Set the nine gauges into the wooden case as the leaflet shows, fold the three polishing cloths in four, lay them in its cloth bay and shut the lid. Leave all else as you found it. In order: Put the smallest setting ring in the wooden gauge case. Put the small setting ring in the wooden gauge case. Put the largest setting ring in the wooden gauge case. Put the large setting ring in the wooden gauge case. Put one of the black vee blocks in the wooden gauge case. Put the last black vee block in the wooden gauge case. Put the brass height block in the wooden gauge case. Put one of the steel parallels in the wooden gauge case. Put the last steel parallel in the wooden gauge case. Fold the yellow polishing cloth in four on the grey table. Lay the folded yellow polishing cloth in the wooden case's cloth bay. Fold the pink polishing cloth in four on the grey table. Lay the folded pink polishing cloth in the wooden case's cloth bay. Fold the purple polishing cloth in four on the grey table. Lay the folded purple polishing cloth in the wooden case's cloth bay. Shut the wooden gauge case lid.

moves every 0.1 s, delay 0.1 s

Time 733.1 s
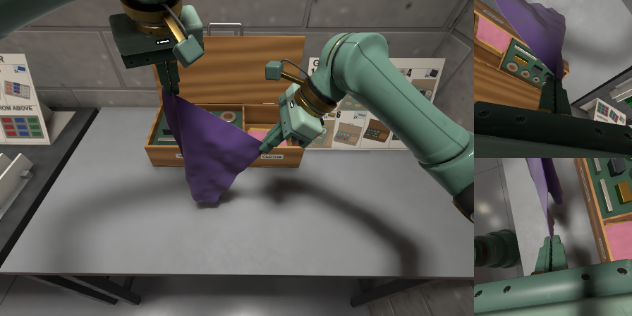C550 R513589327451587501502500600002e595571291 L470560336490597522410500457002e410527301 E500550

R509492503500500493500 L500505500495484497500
R509493502499499492500 L500505500495485496500
R508492502499499492500 L500506499496485496500
R507492503500500493500 L500507499497484496500
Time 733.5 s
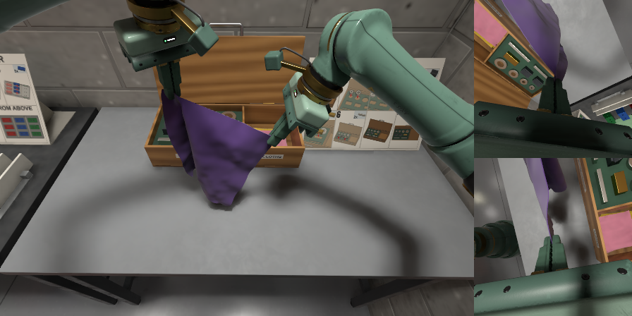C550 R517586329461592500501500600002e595564294 L471562337491599512422500438002e411526301 E500550

R507492503500500493500 L500507499497484497500
R507493503500500493500 L500507500497484497500
R507493503500500492500 L501508500497484496500
R506493503500500492500 L500509499498484496500
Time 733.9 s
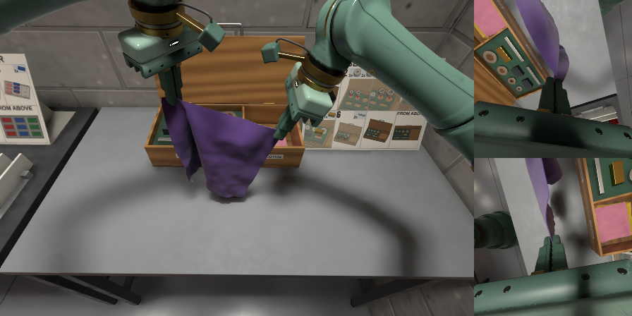C550 R520583330471596500501500600002e594557296 L471566337493600506438501421002e411526301 E500550

R505493503500500492500 L500509499498484497500
R505494503500499493500 L500509499499484497500e497507500
R505495502500499493500 L501509500499484498500
R505495503500500493500 L500510500499484498500
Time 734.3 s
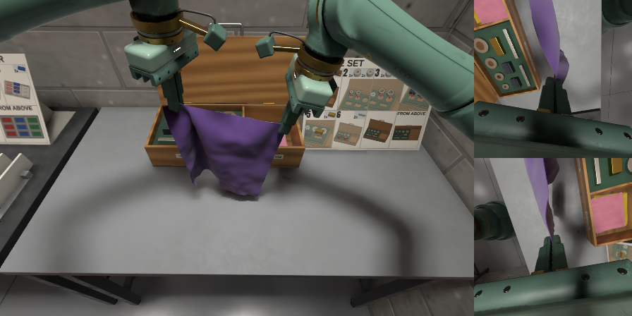C550 R522581332481598500501500600002e592551299 L471570337497600503458501409002e409528301 E500550

R504495503500500492500e492489505 L500510499499483498500
R503495503500500492500 L500511499500483498500
R502496503500500492500 L500512499500484498500
R502496503500500493500 L500513499500484499500
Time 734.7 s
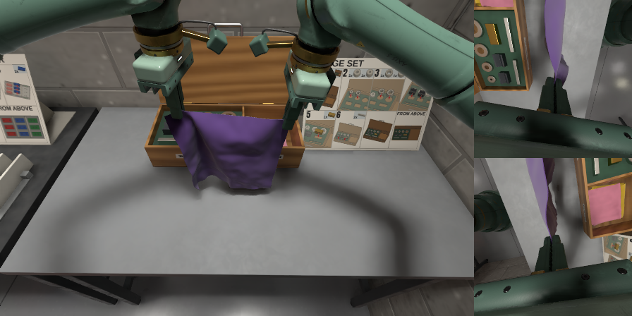C550 R524579333493600500501500600002e589546301 L471575337499600501481501402002e408530301 E500550

R502497503500500493500 L500512499500485499500
R501498502 L501507500500490499500
hold
hold
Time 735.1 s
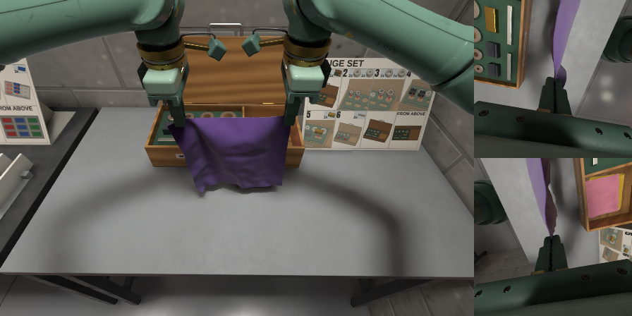C550 R525578335500600500501500600002e586543302 L471579337501600501498501400002e408531301 E500550

L500499499
hold
hold
hold
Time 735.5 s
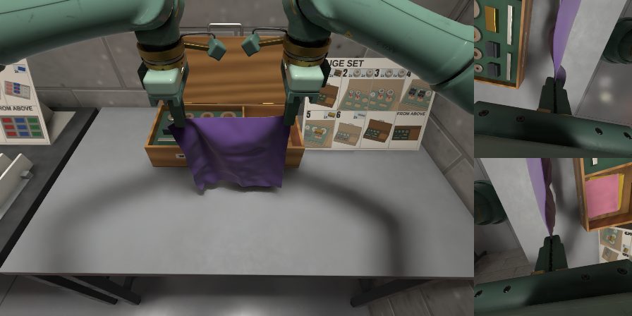C550 R524578335500600500501500600002e586543302 L471579337501600501498501400002e408531301 E500550

L500499499
hold
hold
hold
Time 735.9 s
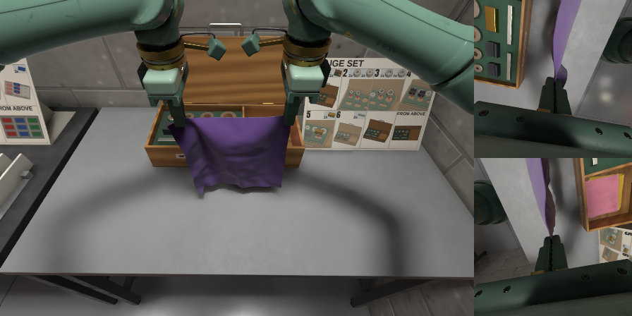C550 R524578335500600500501500600002e586543302 L471579337501600501498501400002e408531301 E500550

hold
hold
hold
hold
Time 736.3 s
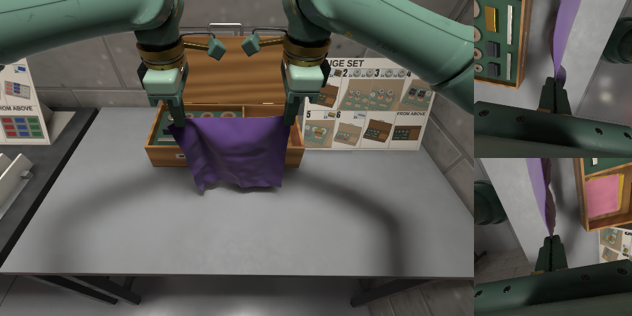C550 R524578335500600500501500600002e586543302 L471579337501600501498501400002e408531301 E500550

hold
R500501503 L500501503500506501500
R500502508 L500502508500513501500
R501503510 L500503510500517500500
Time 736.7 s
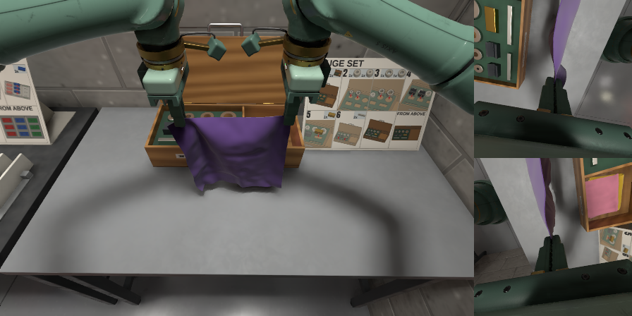C550 R524579336500600500501500600002e586543302 L471579338500600501492501400002e409532301 E500550

R501504510 L500503510500517500500
R500504509 L500503510501517500500
R500503509 L500503510501517500500
R500503510 L500503510500517500500
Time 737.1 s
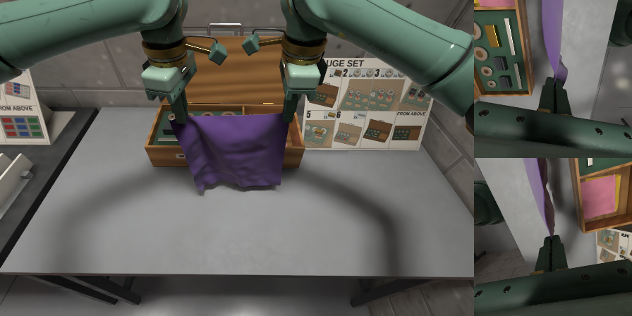C550 R525581340500600499501501600002e584545303 L471580342500600501468501405002e411536302 E500550

R500503510 L500503510500517500500
R500503510 L500503510501517500500
R500503509 L500503509501517500500
R500504509 L500503509500517500500
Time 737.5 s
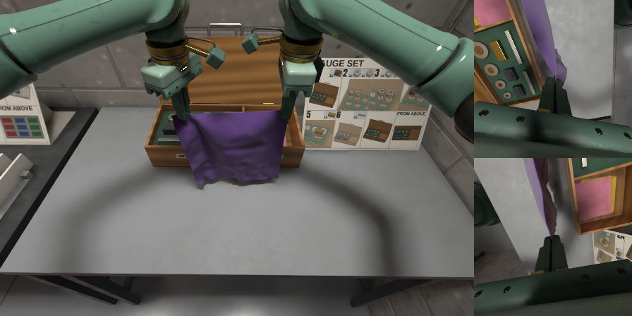C550 R525582345500600499501501600002e581546303 L471582346500600501446501416002e413539303 E500550

R500504509 L500503510500518500500
R500503510 L501503510501517500500
R500503509 L500502509501516500500
R500502505 L500501505500510500500
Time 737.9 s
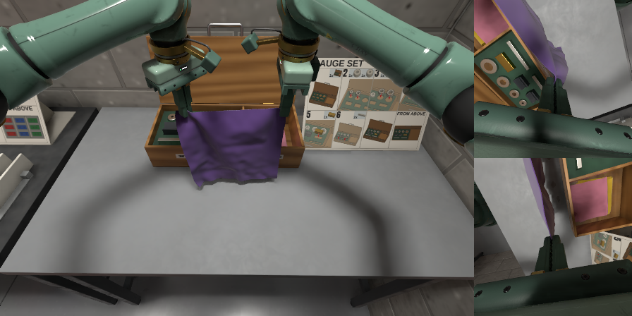C550 R525584349500600499501501600002e578547304 L471584351500600501425501434002e416542304 E500550

L500500502500504500500
hold
hold
hold
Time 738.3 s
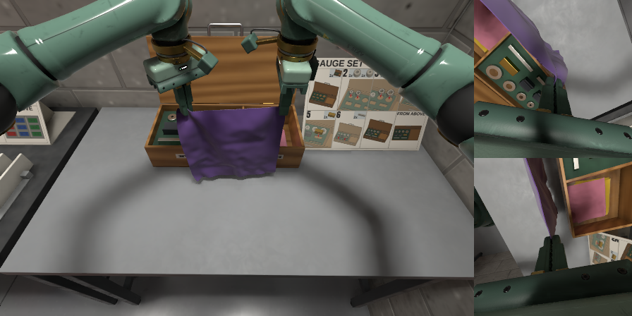C550 R525584350500600500501500600002e578548304 L471584352500600501423501437002e417543304 E500550

hold
R500499500
R500498500
hold
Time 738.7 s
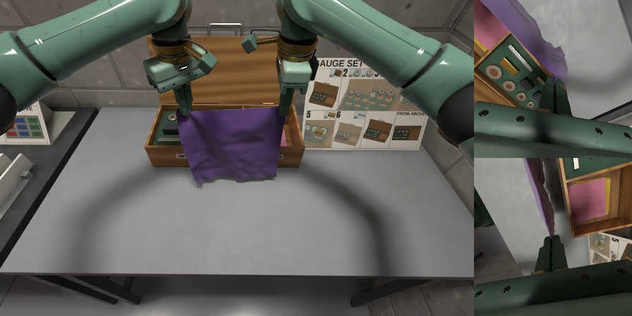C550 R525584350500600500501500600002e578547304 L471584352500600501423501437002e417543304 E500550

hold
hold
hold
hold
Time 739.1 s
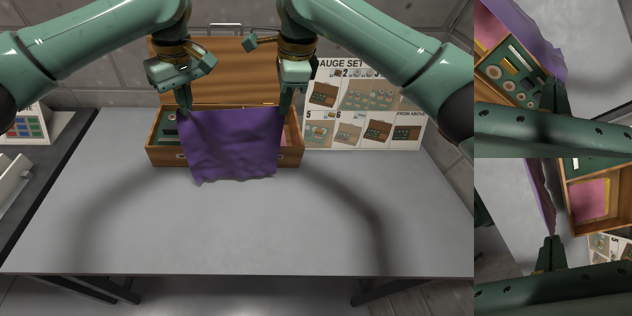C550 R525584350500600500501500600002e578547304 L471584352500600501423501437002e417543304 E500550

hold
hold
hold
hold
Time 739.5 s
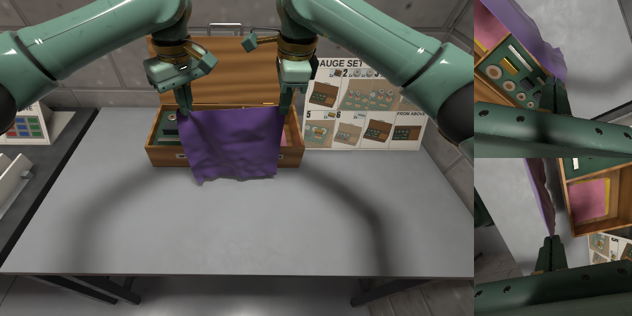C550 R525584350500600500501500600002e578547304 L471584352500600501423501437002e417543304 E500550

hold
hold
hold
hold
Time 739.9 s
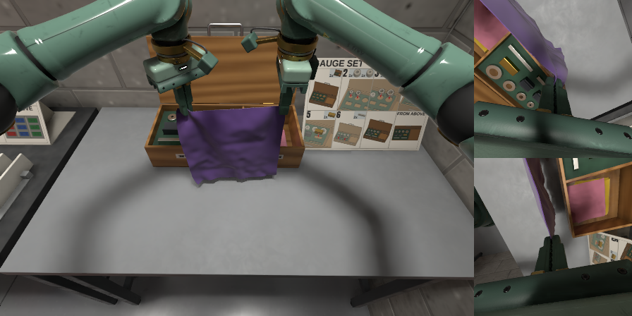C550 R525584350500600500501500600002e578547304 L471584352500600501423501437002e417543304 E500550

hold
hold
hold
hold
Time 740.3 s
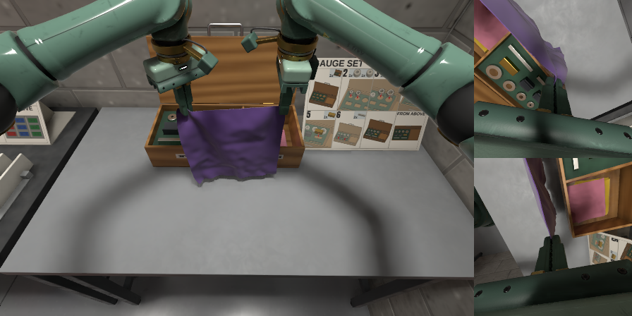C550 R525584350500600500501500600002e578547304 L471584352500600501423501437002e417543304 E500550

hold
hold
hold
hold
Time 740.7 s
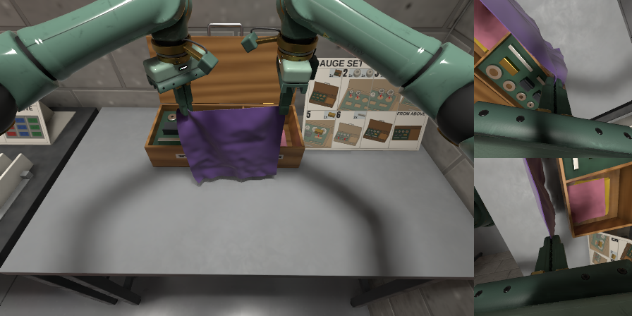C550 R525584350500600500501500600002e578547304 L471584352500600501423501437002e417543304 E500550

hold
hold
R500505497 L501504497
R501510494e503511498 L501508494
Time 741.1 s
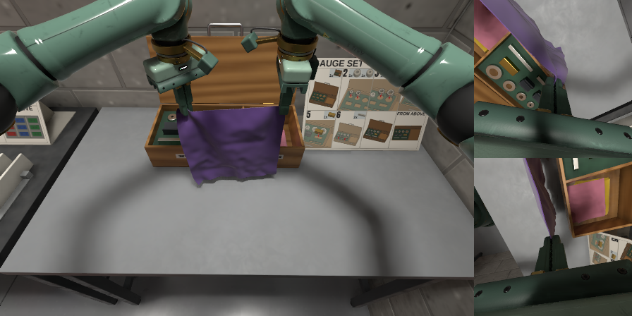C550 R525584350500600500501500600002e578548304 L471584352500600501423501437002e417543304 E500550

R502512492 L501510492
R502511491 L502510490
R502511488 L502510487
R502510485 L502509484
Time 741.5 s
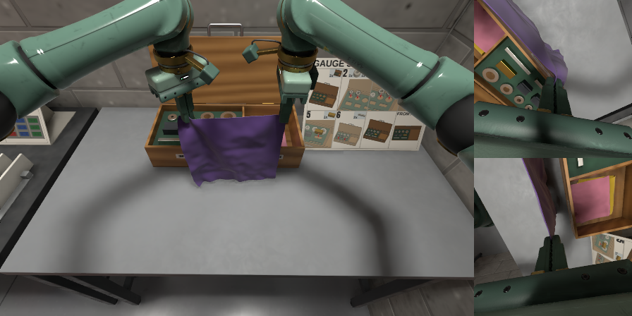C550 R525590346500600500501500600002e581553302 L472589348500600501423501437002e415546303 E500550

R503509482 L503509482
R503508481 L503508481
R503508480 L503508480e494508497
R503509480 L503508480
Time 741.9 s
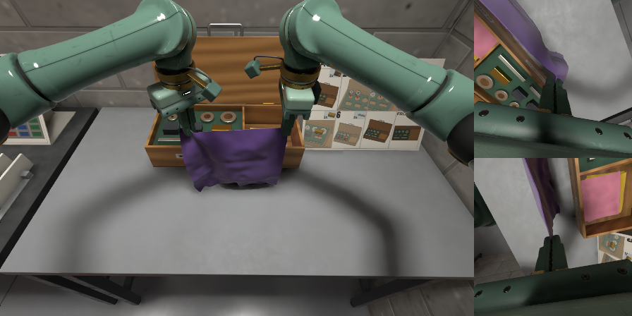C550 R526593339500600500501500600002e586555300 L473592341500600501423501437002e411549302 E500550

R503509480 L503509480
R503508480 L502509480
R503508480 L503509480
R503509480e509509494 L503509480
